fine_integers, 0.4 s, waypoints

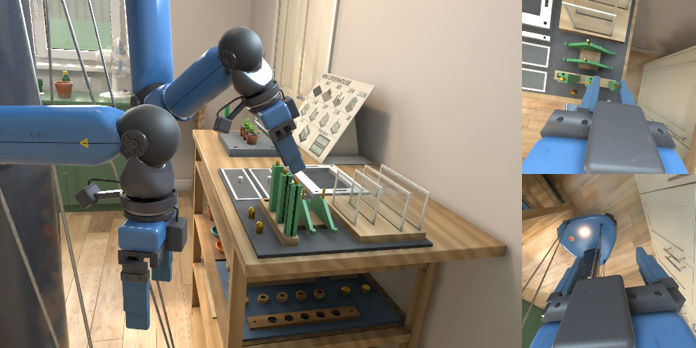R 225 -235 45, 0 0 -100, 0 -100 0, 94. L 414 29 172, 48 15 -86, 30 -95 0, 34. Base. Camera 374 -694 393, -2 94 -33, 100 5 8
22525,-23491,4473,31407,5,5,9400,41405,2874,17162,-29233,-4522,-7917,3428,0,0,0

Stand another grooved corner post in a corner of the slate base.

22511,-23457,4482,31410,5,9,9400,41322,642,16468,-29275,-4410,-7925,3428,-7,9,1
